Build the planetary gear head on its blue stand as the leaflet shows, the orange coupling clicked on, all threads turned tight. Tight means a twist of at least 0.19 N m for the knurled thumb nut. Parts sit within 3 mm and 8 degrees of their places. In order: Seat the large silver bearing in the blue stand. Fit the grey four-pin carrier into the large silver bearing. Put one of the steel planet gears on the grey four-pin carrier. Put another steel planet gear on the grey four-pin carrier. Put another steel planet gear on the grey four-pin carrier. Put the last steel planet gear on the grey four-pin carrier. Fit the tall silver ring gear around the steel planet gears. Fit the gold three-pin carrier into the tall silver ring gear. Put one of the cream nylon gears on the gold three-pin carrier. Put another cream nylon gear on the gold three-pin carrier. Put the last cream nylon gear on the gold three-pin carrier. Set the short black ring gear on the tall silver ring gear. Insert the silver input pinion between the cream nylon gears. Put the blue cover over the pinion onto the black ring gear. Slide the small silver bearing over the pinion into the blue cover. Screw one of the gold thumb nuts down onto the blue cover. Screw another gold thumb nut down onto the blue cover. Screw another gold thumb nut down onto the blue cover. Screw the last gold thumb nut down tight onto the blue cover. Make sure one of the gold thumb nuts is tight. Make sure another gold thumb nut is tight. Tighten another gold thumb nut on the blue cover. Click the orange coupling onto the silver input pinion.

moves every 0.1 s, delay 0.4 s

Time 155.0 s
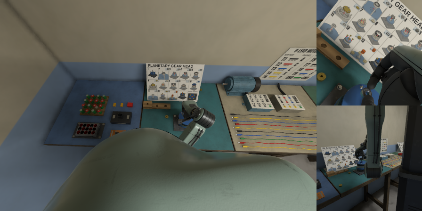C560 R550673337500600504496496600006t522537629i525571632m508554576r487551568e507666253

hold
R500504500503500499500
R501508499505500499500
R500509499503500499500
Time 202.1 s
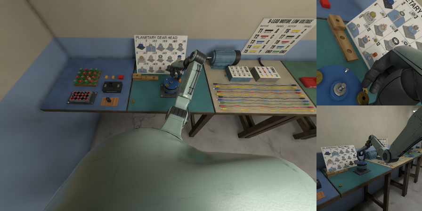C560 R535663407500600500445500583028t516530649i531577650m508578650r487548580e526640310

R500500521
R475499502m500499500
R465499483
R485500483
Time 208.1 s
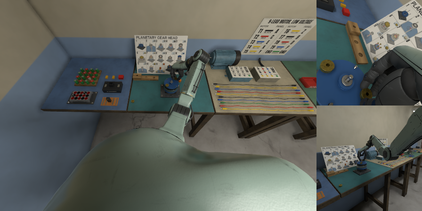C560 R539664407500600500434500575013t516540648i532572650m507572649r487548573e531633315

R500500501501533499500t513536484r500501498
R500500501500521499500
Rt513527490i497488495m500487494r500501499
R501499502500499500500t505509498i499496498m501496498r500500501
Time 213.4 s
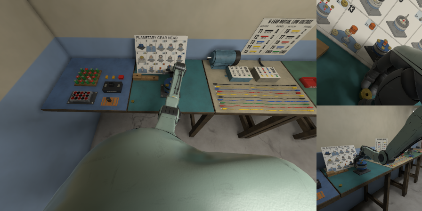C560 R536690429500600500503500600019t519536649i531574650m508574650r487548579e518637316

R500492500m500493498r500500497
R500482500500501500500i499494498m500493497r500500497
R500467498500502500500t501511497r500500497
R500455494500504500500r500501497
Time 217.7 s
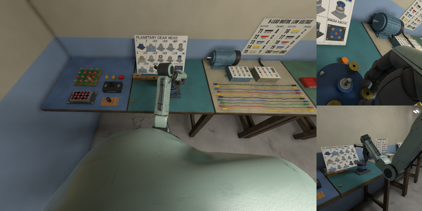C560 R537663391503600502579497562020t519537649i531576649m508577651r486552567e506653296

R521501504i498492498m500498499
R502500525t500499500i499495499m500501500r500500501
R480500534i500499500m500503501r500498505
R471500518r500499506
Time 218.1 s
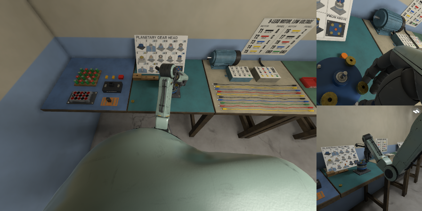C560 R540663385500600500578500562025t519536649i533584651m508577650r486552567e508654293

R476500495t510508499m500501500r500498506
R500500473r500498505
R522499465t501501500
R528501481m499490497
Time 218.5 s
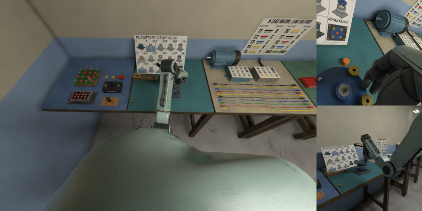C560 R537663395499600499578501562029t514529649i531577649m508577650r487551571e508651300

R521501504i497491499m500497499r500500501
R499500526t499500500r500500501
R478501534i499500500m500501500r500500502
R472500517i500501500
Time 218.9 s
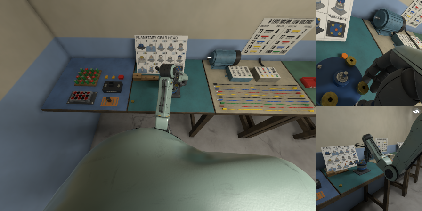C560 R540663385500600500578500562027t520535648i533583651m508579650r487549576e507654293

R478500494t508508499
R500500473r500500501
R521500465t501501500m500497500
R528501481t499500500m499490498
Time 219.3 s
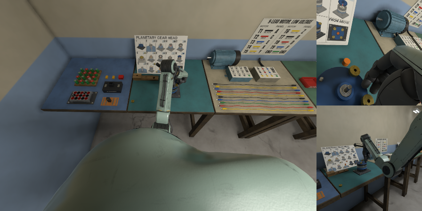C560 R537663395500600499578501562028t516530649i530577650m508577649r487549578e508651299

R522501504i498491498m500497499
R500500526
R478501534i500499500m500501500
R471500517
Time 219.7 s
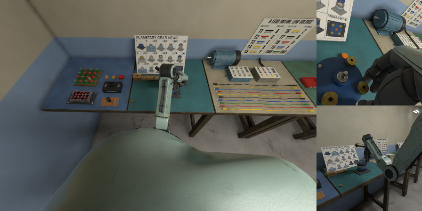C560 R540663385500600500578500562027t520535648i532583651m508579650r487549579e507654293

R478499495t509508500
R500500474t503503500
R522500465t501500500
R528501480m499491498
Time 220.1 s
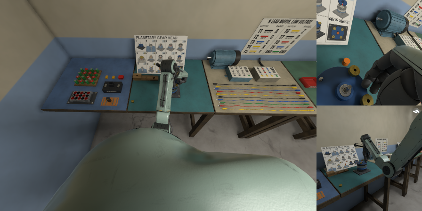C560 R537663394500600499578501562028t515530649i531577650m508577649r487549579e508651299

R522502504
R499501526t499500500m500499500
R478501534m500501500
R471500517
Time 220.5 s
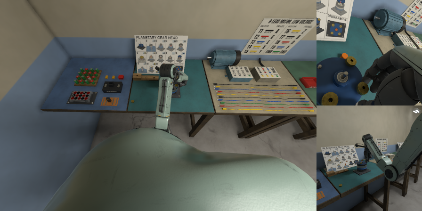C560 R541663385500600501578500562025t520535649i531580650m508578650r487549579e508655293

R478499494t508508499
R501500473
R522500465t501501500
R528501481m499491498
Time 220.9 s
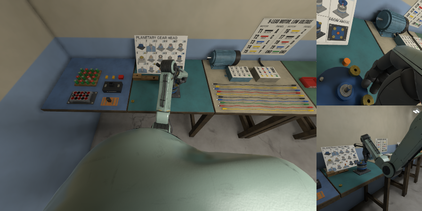C560 R536663394500600499578500562026t518532649i531577650m508578650r487549579e507651299

R521501504
R499500526t499500500m500499500
R478501534
R472500517
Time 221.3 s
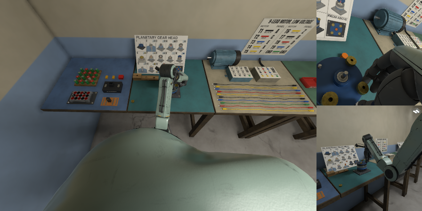C560 R540663385500600501578500562027t520535648i532583651m508579650r487549579e507654293

R478499494t508508499
R500500473t503503500m500501500
R522500465t501501500m500497499
R528501481m499491497
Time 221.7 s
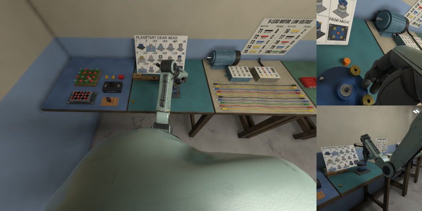C560 R536663394500600499578500562026t518532649i531577650m508577650r487549579e507651299

R522501504m500497499
R500501526
R478501534t499499500m500500501
R471500517
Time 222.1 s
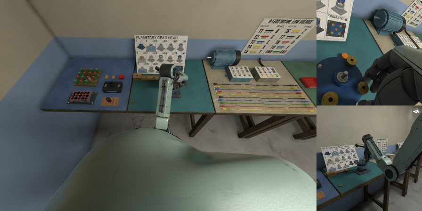C560 R541663385500600501578500562024t520535649i531580650m508578650r487549579e508655293

R477499494t509508499
R500500473t503504500
R522500465t501501500
R528501481t499500500m499491497
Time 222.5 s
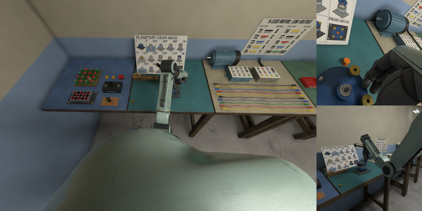C560 R536663394500600499578500562026t517532649i531577650m508577650r487549579e507651299

R521501504
R499501526m500500499
R478501534m500501500
R471500517
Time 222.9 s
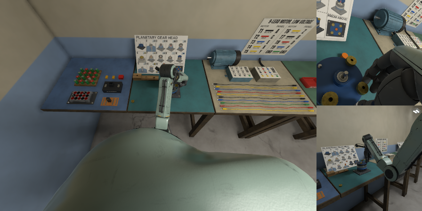C560 R540663385500600501578500562026t520535649i532583651m508578651r487549579e507654293

R478499494t508508500
R501500473
R522500465t501501500
R528501481m500490498
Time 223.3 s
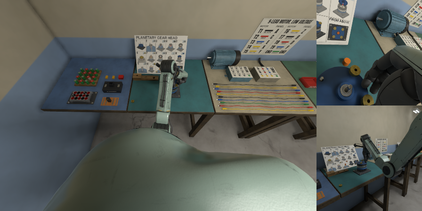C560 R536664394500600499578500562026t518532649i531577650m508578650r487549579e507651299

R522501504t499499500m500497499
R500500526
R480501533m500501500
R481500513
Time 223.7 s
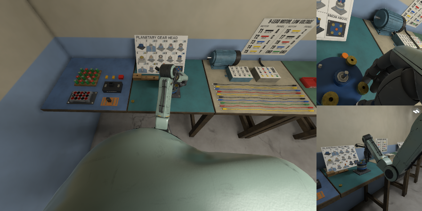C560 R540664385500600501578500562026t520535649i532583651m508579650r487549579e507654293

R493500492t510509499
R501500487t505507499
Rt502503499
Rt499500500
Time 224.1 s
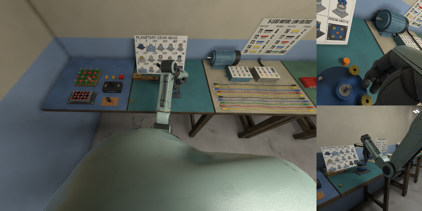C560 R538664394500600499578500562028t517530649i531577650m508577650r487549579e508651299

hold
Rt499499500
Rt499499500
R495500501
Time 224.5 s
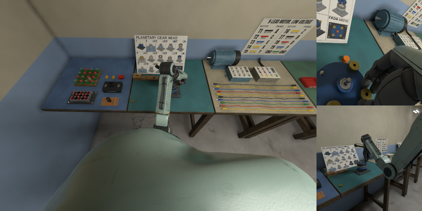C560 R538664391500600500578500562022t521536648i531577650m508578650r487549579e507653297

R484500505
R489500497
R509500477
R524501475m499492498
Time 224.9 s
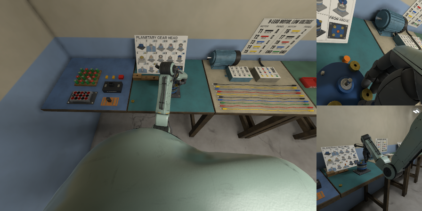C560 R538664391500600500578500562023t520535648i531577650m508578650r487549579e507653297

R527501492m499493498
R512500514i498493499m500499500
R488501533i500499499
R473501528i500501500
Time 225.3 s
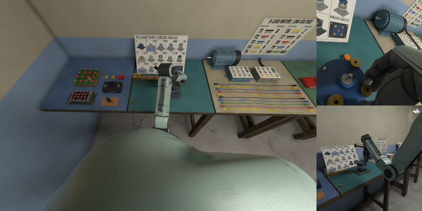C560 R540664385500600500578500562027t519535648i532583651m508579650r487549579e508655292

R471500506t509505500i500501500
R488500483t506507500
R513499466t502502500
R527501470
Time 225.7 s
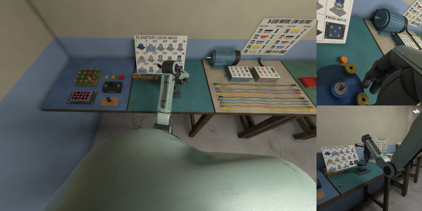C560 R538664394500600499578501562029t515529649i531577649m508577650r487549579e507651300

R527502492t499499500m499493498
R511500516i499493499m500499499
R487500533i500498500
R474501527i501500500m500501500
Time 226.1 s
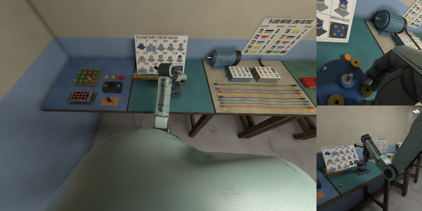C560 R540664385500600501578500563026t520536649i532583651m508579650r487549579e508655292

R472499506t508506500i500501500
R488500483t506507499
R513500466t502502500
R528501470m499495499
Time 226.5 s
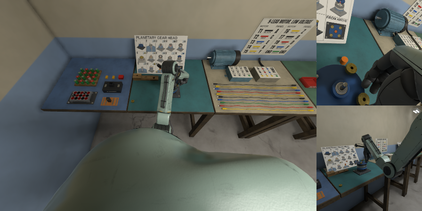C560 R539664394499600499578501562030t512528649i531577650m508577649r487549579e508652298

R529501491t499499500m499494498
R512500515i499493499m500499500
R487500533i500499500
R478501526
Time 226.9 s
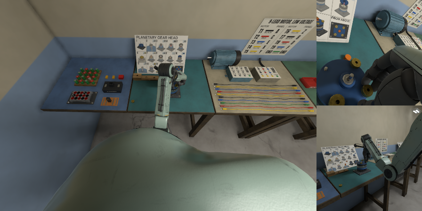C560 R538663386500600501578499563028t520535649i533586651m508580650r487549579e507654294

R486500502t510504500
R498500487500492500500t507507500
R502500489500477500500t502502500
R502500496500466500500t499500500
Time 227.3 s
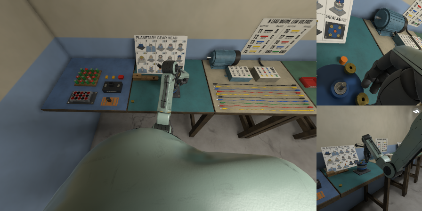C560 R538664394500600500578501562029t514529649i531577650m508578650r487549579e508651299

R501500500500463500500
R500500501501463501500t499503500i500496500m500497500
R500500500501463501500t500504500i500495500m500495500
R501500499500471501500t500504500i500495500m500495500
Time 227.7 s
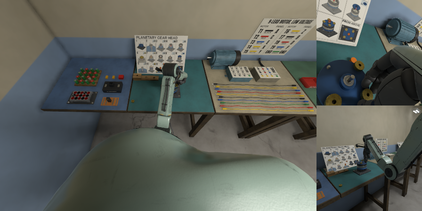C560 R538664391501600499556500583023t520535649i531578650m508578650r487549579e510654294

R501500500500486501500t499500500i500495500m500499500
Rt499506498i499496499m500497498
Rt501521493i498491497m499491496r500500497
Rt503533487i497485494m499484493
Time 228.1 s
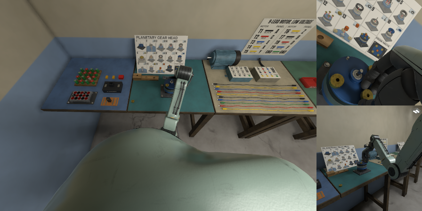C560 R538664391501600500511500599018t520537649i531574650m508575650r487549579e515654292

Rt502524492i499490496m499489496r500500496
R501500500500508500500t502522493m500489496r500500497
R500500501500522500500t502526491i498489496m500487495r500500497
R499500501500531500500t502529488i497488495m500485493r500500497
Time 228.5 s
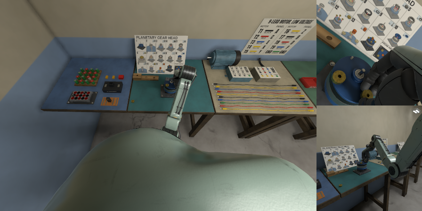C560 R538664391500600500504500600011t520540648i530569649m508572649r487549578e518653293

R500500501500534499500t504533486i497486495m499483492r500501497
R500500501500535499500t507535485i497486494m499481491r500501497
R501500501500534500500t510535485r500501497
R501500501500534500500t513535485m499480490r500501497
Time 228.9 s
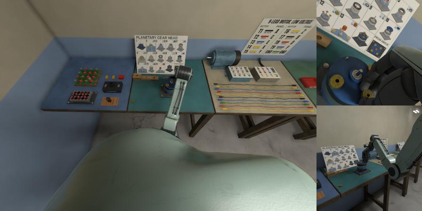C560 R538664391499600500532500595012t517540648i531569649m508574650r487549573e514654292

R501500501499534500500t513532487i497489495m499482491
R501500500499527499500t515536485i497488495m499480490r500501498
R501500500500513499500t515536484i496487494r500501499
R501500500500502500500t508519495i498493498m499489496
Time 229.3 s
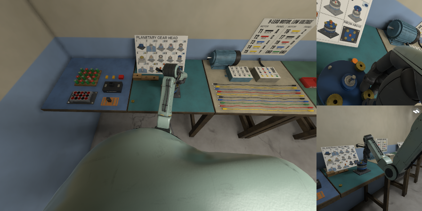C560 R538664391500600501575500566011t512540648i531567649m508574650r486550569e508653296

R501500501500497500500t497498500i501501500m499502501r500499501
R501500501499494500500t496497500i501501500m500503501r500499501
R501500500499491500500t497498500i500502500m500503501
R501500499500489500500i500502500m500502500
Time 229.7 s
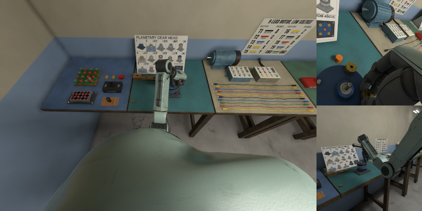C560 R538664391500600500589500546008t517542648i530567648m508572649r486551567e506651299

R501500498500488501500t500499500i500502500m500502500
R500500498500491500500t500495499i500506500m500505500r500500501
R500500499500496500500t503494500i500508501m500506500r500499505
Rt505496500i500509501m501504500r500499506
